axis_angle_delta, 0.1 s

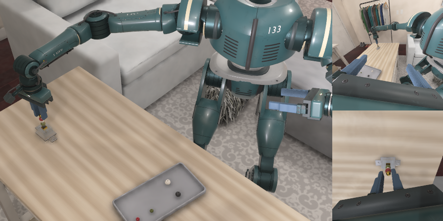R 393 -661 101, 0 0 -100, -27 -96 0, 22. L 377 102 335, -20 -95 -24, -90 28 -33, 110. Base. Camera 1274 7 1119, -69 -18 -70, -25 97 0

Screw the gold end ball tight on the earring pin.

right rotation: 0.00 0.00 1.00 28.5
base: 0.0 0.0 0.0
